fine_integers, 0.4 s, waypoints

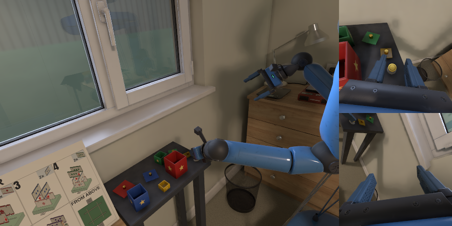R 478 35 262, 68 46 -57, 69 -11 72, 94. L 499 376 54, 79 -21 -57, -26 -97 0, 42. Base. Camera -62 825 593, 78 -46 -42, -55 -83 -11
47811,3495,26222,17503,19363,13228,9400,49927,37575,5387,26600,-3507,13846,4175,0,0,0

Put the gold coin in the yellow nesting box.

47822,3503,26194,17500,19364,13226,9400,50505,37748,3171,26617,-3514,13845,4175,-7,15,1
